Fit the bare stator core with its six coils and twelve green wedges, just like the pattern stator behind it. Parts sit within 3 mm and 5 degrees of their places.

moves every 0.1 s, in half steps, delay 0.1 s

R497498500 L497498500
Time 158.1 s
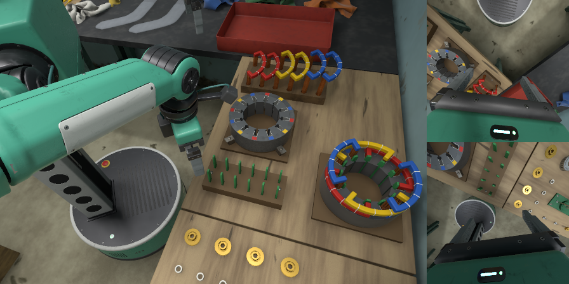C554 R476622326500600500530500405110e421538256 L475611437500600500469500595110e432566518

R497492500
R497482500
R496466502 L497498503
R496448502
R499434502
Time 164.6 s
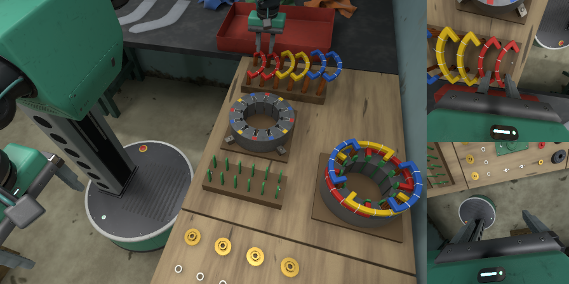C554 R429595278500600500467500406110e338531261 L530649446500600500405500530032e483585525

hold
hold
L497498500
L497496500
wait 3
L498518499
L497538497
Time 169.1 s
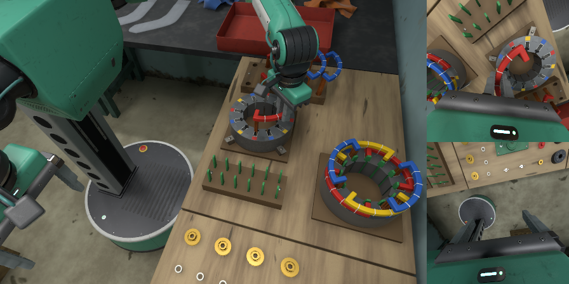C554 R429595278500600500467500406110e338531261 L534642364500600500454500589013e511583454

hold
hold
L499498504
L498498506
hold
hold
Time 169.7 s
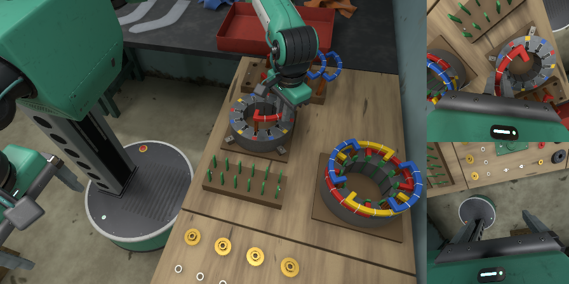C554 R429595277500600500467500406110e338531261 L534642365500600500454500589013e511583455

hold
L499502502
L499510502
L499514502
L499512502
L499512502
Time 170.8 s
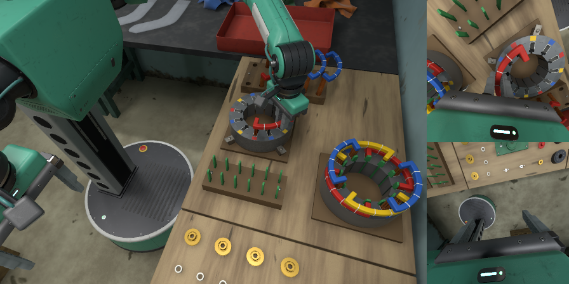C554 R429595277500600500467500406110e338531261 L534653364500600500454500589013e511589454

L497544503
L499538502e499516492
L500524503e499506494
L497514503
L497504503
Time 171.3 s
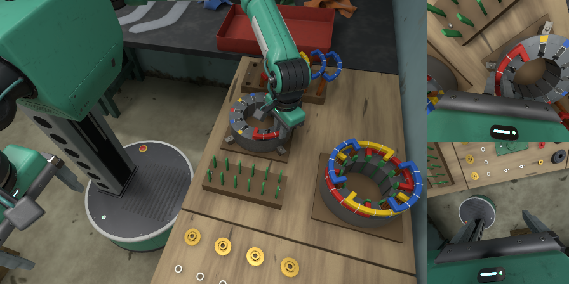C554 R429595277500600500467500406110e338531261 L534662365500600500454500589013e511592453

hold
hold
L499502502500500500513
hold
hold
hold
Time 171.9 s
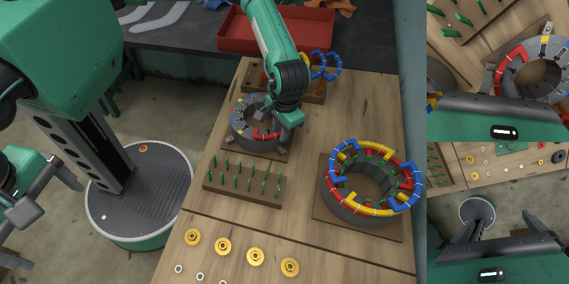C554 R429595277500600500467500406110e338531261 L534663365500600500454500589026e511593453

L500494503
L499478504
L499456507500500500506
L502438530500494500500
L505434561500486500500
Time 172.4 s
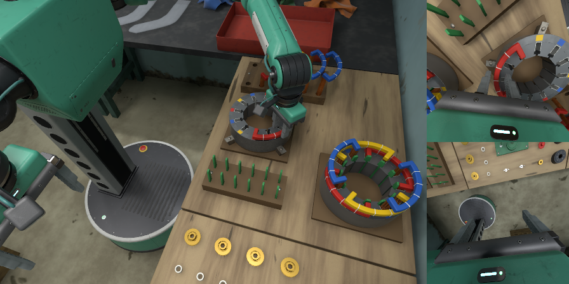C554 R429595277500600500467500406110e338531261 L534655367500600500452500588032e511589456

L509452597499474502500
L514478619499464502500
L514494629500458500500
L512498628502456501500
L514498629502456501500
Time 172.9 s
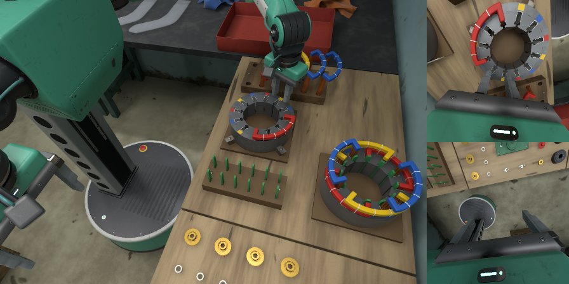C554 R429595278500600500467500406110e338531261 L537649397500600500427500568032e507586484

L514498627500458500500e462492601
L514500629500456500500
L512500628502458501500
L513502618502466501500
L511500601500476500500
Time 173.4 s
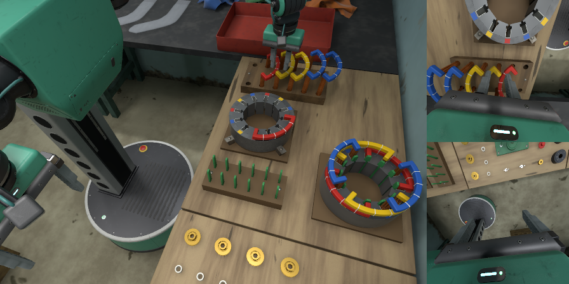C554 R429595278500600500467500406110e338531261 L541649430500600499407500536032e495585510

L505504576500486500500
L502506548
L501504524
hold
hold
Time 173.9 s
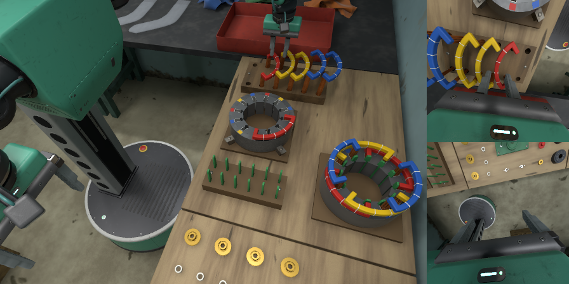C554 R429595278500600500467500406110e338531261 L542650442500600499405500530032e489586518

hold
hold
hold
L498498499
L498498496
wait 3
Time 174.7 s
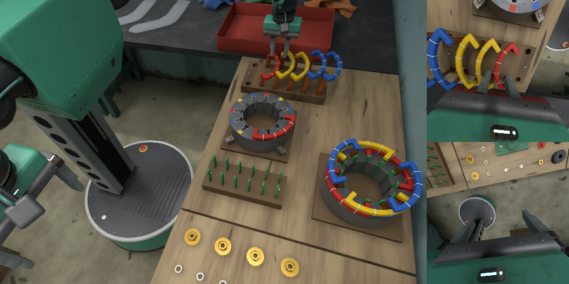C554 R429595278500600500467500406110e338531261 L542650441500600499405500530032e490586518

L499516502
L499534502
L497546500
L497550500
L497544500e505508494
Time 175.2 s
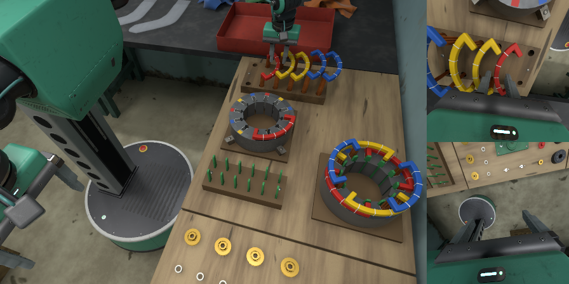C554 R429595278500600500467500406110e338531261 L542660441500600500405500531032e490589517

L499534502
L500516500501498498500
L499506502500498500468
L499500502500500500500
hold
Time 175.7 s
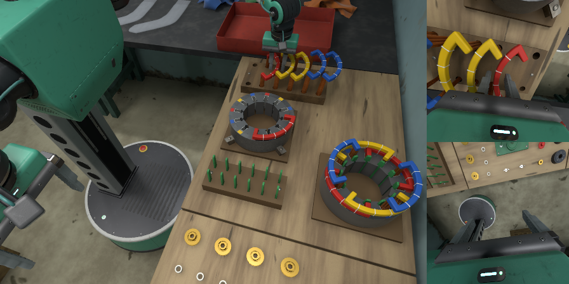C554 R429595278500600500467500406110e338531261 L542665441500600500405500530013e491590516

hold
L497496500
L497480500
L499458502
L499432502
L497416500
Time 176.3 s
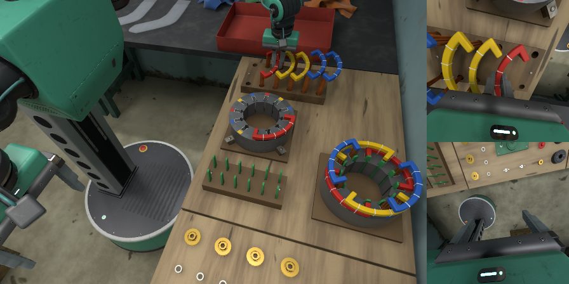C554 R430595278500600500467500406110e338532261 L542661441500600500405500530013e490589517

L498396499
L497380497500496500500
L481394482500480500500e505460491
L466422465502458501500
L460456457502434501500
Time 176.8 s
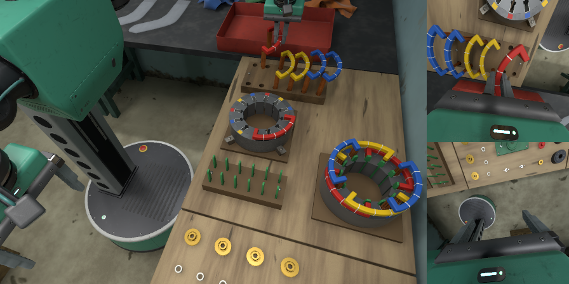C554 R429595278500600500467500406110e338531261 L540633439500600500402500520013e490579517

L461480459500416500500
L463494463500408500500
L463496463500406500500
L463496463500406500500e514488476
L463496463500406500500e514488476
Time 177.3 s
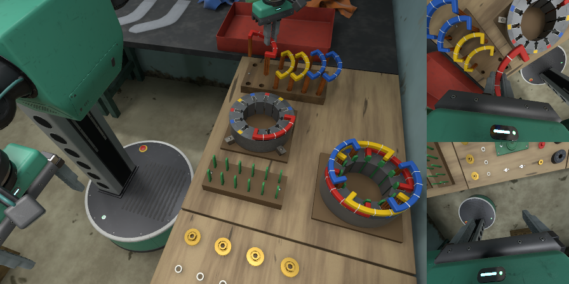C554 R430595278500600500467500406110e338531261 L530629428500600500417500444013e493577512

L463498463500406503500e514488476
L463498463499406502500
L463496463500406500500
L463496463500406500500
L460500460500406500500
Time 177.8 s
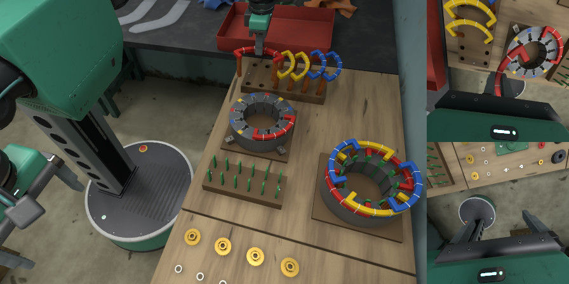C554 R429595278500600500467500406110e338531261 L522629418500600500482500402013e496575507

L457508458500412500500
L462532461499440502500e518502465
L470556468499468502500
L481558482499486502500
L493544497
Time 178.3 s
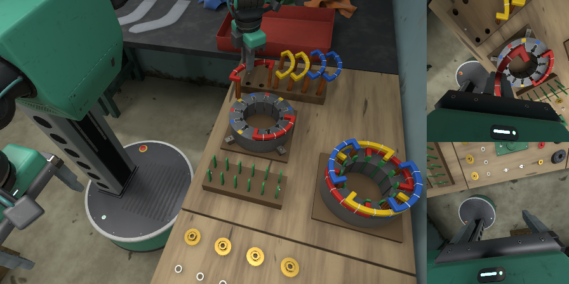C554 R429595278500600500467500406110e338531261 L512638407500600500545500411013e501577499

L499520502
hold
hold
hold
L497504500
L497510497500498497500
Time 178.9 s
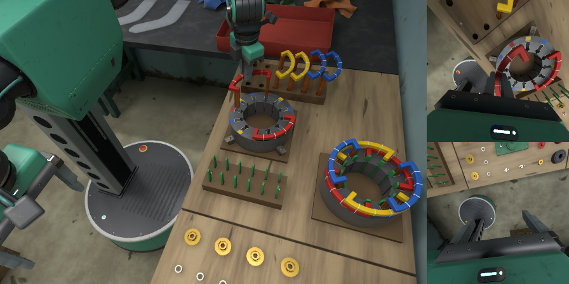C554 R429595278500600500467500406110e338531261 L512642407499600500545500411013e501578499

L497512497
L497512500500498500500
L497514503
L499516502500498500500
L499522502498498499500
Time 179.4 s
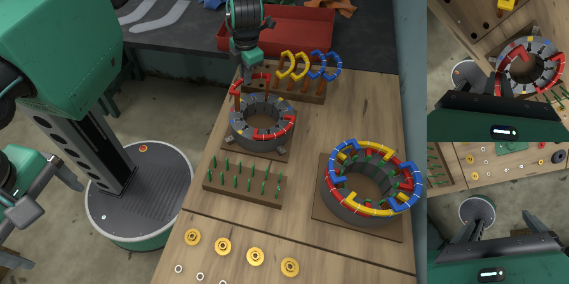C554 R429595278500600500467500406110e338531261 L511647407500600500547500412013e502581498

L499532502
L499542502
L499548502
L499542502e503518493
L499534502e503510493
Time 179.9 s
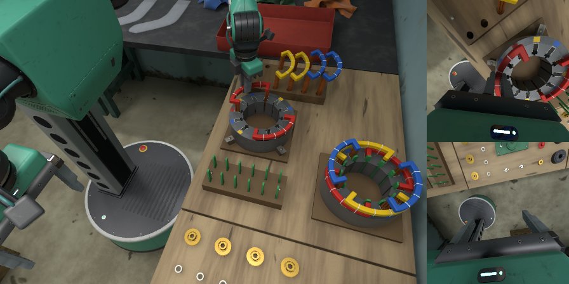C554 R429595278500600500467500406110e338531261 L511658407500600500547500412013e502586497

L500522500
L499514502
hold
L499500502
hold
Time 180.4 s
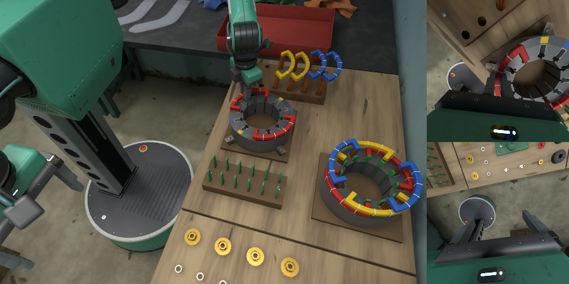C554 R429595278500600500467500406110e338531261 L511662407501600500547500412013e502587497

hold
L499498502
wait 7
L499498502500500500513
hold
hold
hold
L499494502
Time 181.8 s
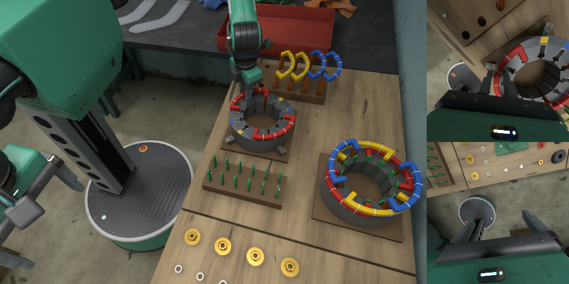C554 R429595278500600500467500406110e338531261 L511662407500600500547500412026e502587497

L499476502
L505456504500496500506
L528440520500484500500
L556438542500470500500
L582458561500454500500
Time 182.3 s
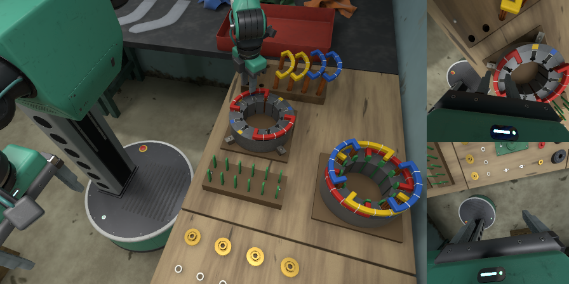C554 R429595277500600500467500406110e338531261 L516653409500600500554500416032e501584499

L597482574500444500500
L606496578500438500500e482498532
L605500577500438500500e487498523
L597500571500446500500e493502512
L585502563500456500500e499500502
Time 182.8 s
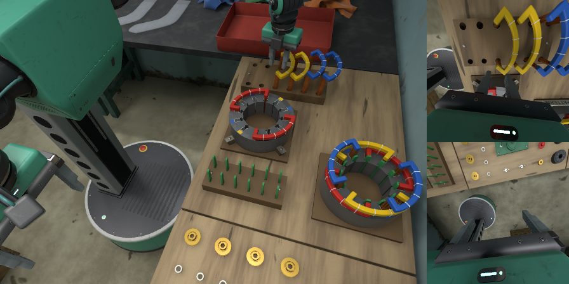C554 R429595278500600500467500406110e338531261 L544649430500600499591500458032e496582509

L562506547501474498500e500504500
L539504529501490498500
L516504513
L502502504
hold
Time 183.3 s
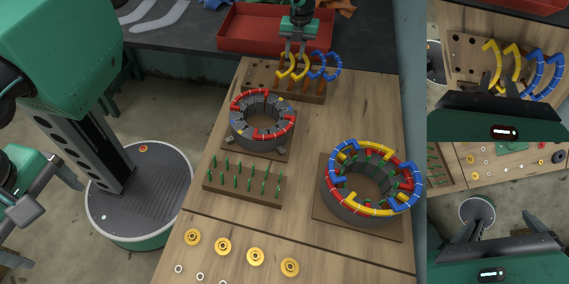C554 R429595278500600500467500406110e338531261 L554650438500600500595500470032e496583509

hold
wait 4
L497520500
L496540502
L497546503
L499538502
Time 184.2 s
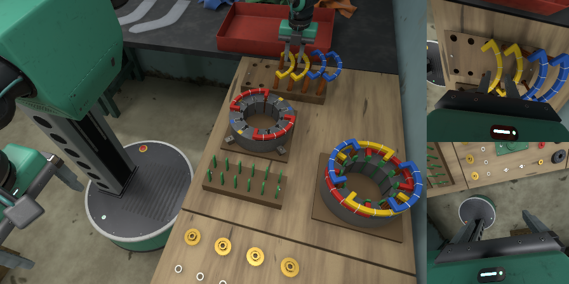C554 R429595278500600500467500406110e338531261 L554656438500600500595500469032e496585508

L498524499
L497508500498500499468
hold
hold
hold
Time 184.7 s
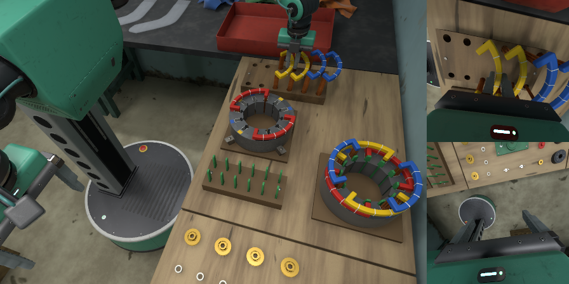C554 R429595278500600500467500406110e338531261 L554661438500600499595500470013e496587508

L499496502
L499480502
L499458502
L497432500
L497414500
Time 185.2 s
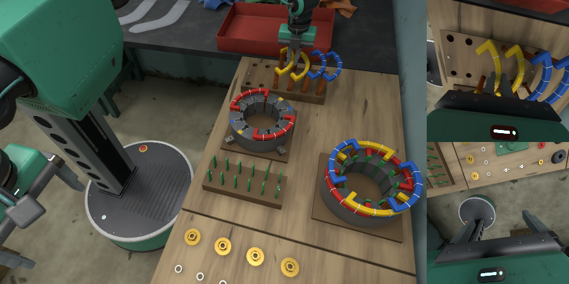C554 R430595278500600500467500406110e338531261 L554655438500600499595500470013e496586509

L497394500502500501500e498458499
L495384496502502501500e499450494
L475392477500516500500
L451418458500534500500
L441452449501558498500
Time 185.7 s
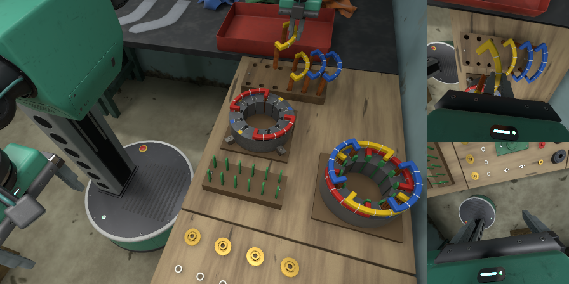C554 R429595278500600500467500406110e338531261 L550629435500600499592499462013e495575509

L441480449500580500500
L444494452502590501500
L447498454500590500500
L447498454499590502500e512498479
L448498456499590502500e512498479
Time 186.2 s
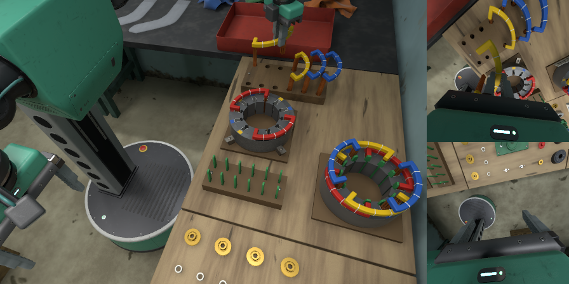C554 R430595278500600500467500406110e338531261 L536625421501600500541500409013e497574506

L448496456500592500500e514498473
L448498456500592500500e514500473
L448496456500592500500e515498469
L448496456500592500500
L448498456500592500500
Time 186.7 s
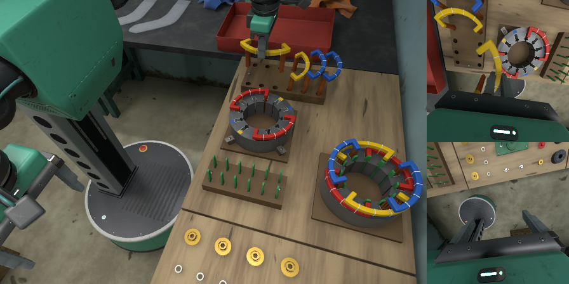C554 R429595278500600500467500406110e338531261 L521625407500600500450500413013e501573498

L447498457500592500500
L448496456500592500500
L448498456500590500500e516498454
L441500449500588500500e517496450
L434506444500580500500e519502441
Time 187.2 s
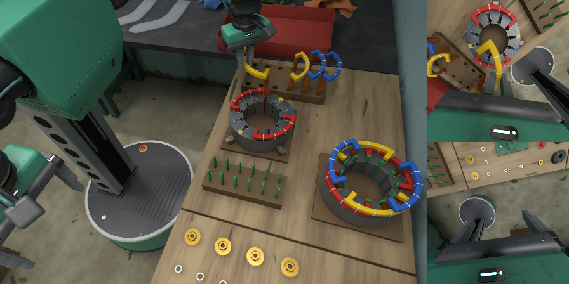C554 R429595278500600500467500406110e338531261 L507625395500600500402500480013e505574487

L444534452500552500500e517514447
L460558467500524500500
L480558486
L494544498
L499520502
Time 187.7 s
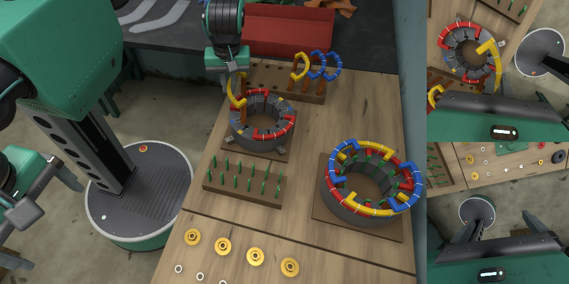C554 R430595277500600500467500406110e338531261 L498638386500600500400500505013e508579478

L497504503
hold
hold
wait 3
L499496504
hold
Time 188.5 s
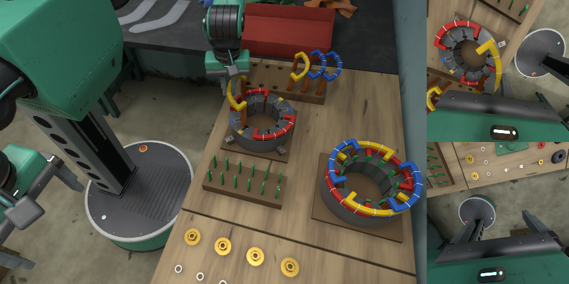C554 R429595278500600500467500406110e338531261 L498639387500600500400500504013e508580478

hold
hold
L500504500
L501510498
L501514498
L500512500498498499500
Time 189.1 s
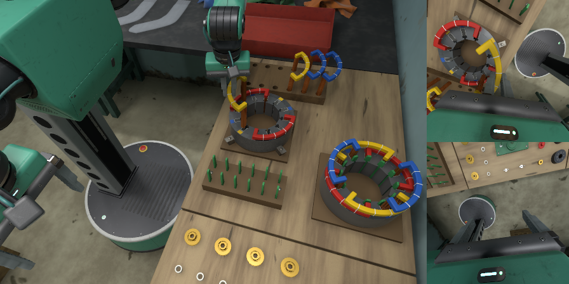C554 R429595278500600500467500406110e338531261 L499640387500600500400500504013e508580478

L499514502
L499514502
L499522502
L499532502
L499542502
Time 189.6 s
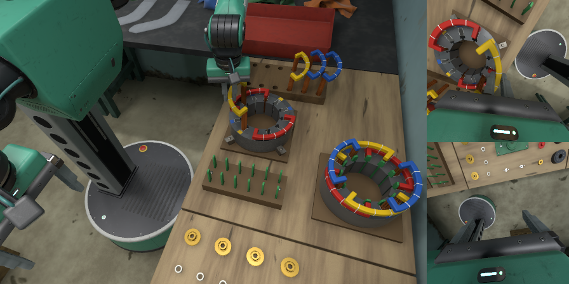C554 R429595278500600500467500406110e338531261 L499646386500600500400500504013e508584478

L499546502
L499542502
L499536502
L499524502
L499514502
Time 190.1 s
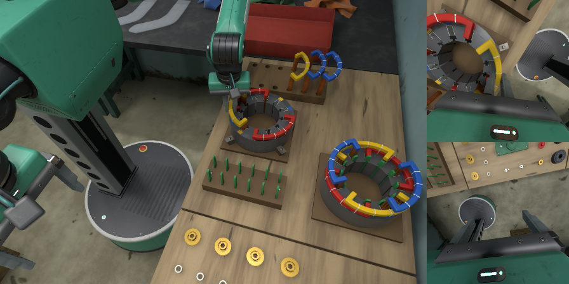C554 R429595278500600500467500406110e338531261 L499657386500600500400500504013e508590477

L499506502
hold
hold
hold
L499498502
hold
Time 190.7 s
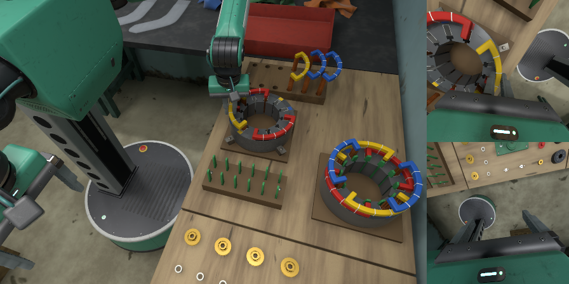C554 R429595278500600500467500406110e338531261 L499659386501600500400501504013e508591477

hold
hold
L499496502
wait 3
L499498502500500500513
hold
hold
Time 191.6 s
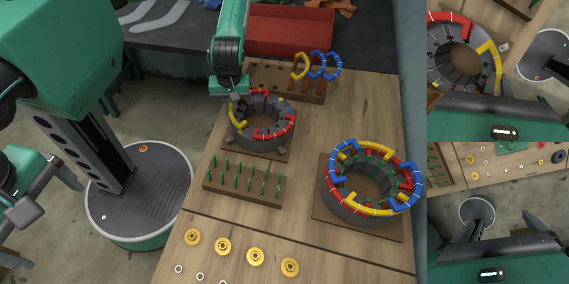C554 R429595278500600500467500406110e338531261 L499658386500600500400500504021e508591477

hold
L497496503
L500478503
L509462508500500500506
L537454527500502500500
L566460548500504500500
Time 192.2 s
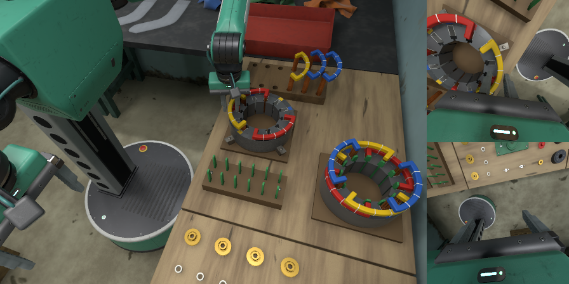C554 R429595277500600500467500406110e338531261 L499654387500600500400500504031e508589478

L590474567500508500500
L601492576500514500500
L605498577500516500500
L606498575498514499500e481496546
L608498577498514499500e483496540
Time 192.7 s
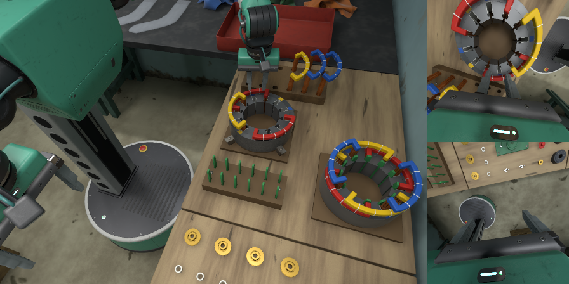C554 R429595278500600500467500406110e338531261 L526649405500600500401500514032e502586496

L605498577500516500500e488498524
L605500577501516498500
L603500573500514497500
L598498569500512497500
L585502561501508498500
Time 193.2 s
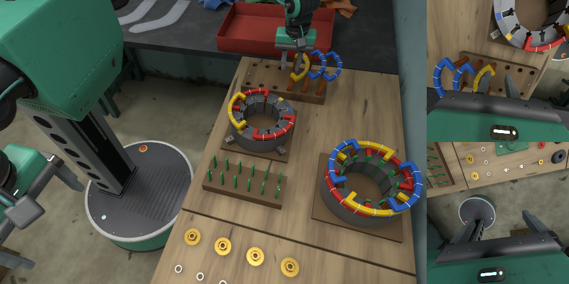C554 R429595278500600500467500406110e338531261 L554649425500600500404500527032e500586501

L560506543501504498500
L535506526
L516504513
hold
hold
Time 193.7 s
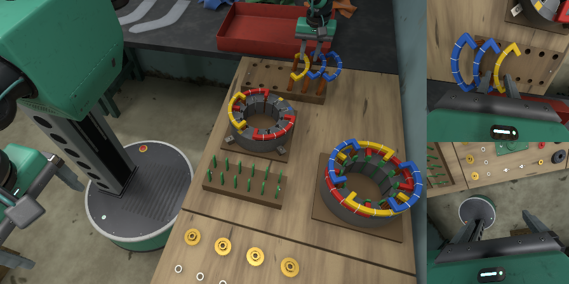C554 R429595278500600500467500406110e338531261 L566651434500600500405500530032e501587500

hold
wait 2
L498498499
hold
hold
L497500500
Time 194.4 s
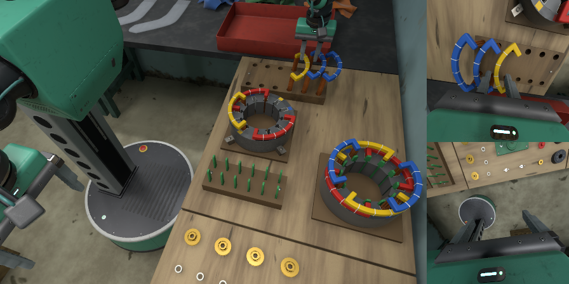C554 R429595278500600500467500406110e338531261 L566650434500600500405500530032e501587500

L499518502
L500538503
L499546502
L497540500
L497524500
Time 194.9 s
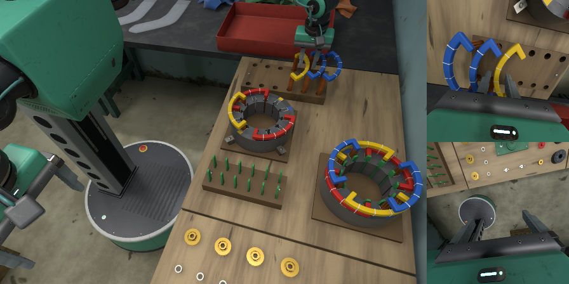C554 R430595278500600500467500406110e338531261 L566658434500600500405500530032e501590499

L499508502499500502468
hold
hold
hold
L497496500
L497480500
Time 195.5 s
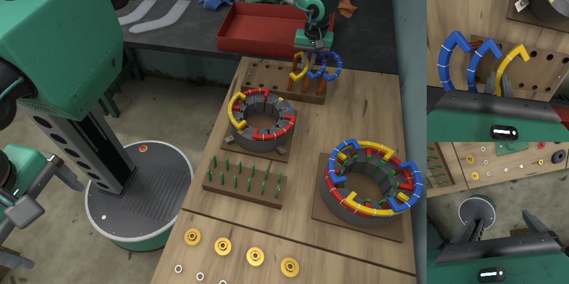C554 R429595278500600500467500406110e338531261 L566660434499600500405500530013e501592499

L499460502
L499436502e502468501
L497420500
L499396502501502498500
L495384496
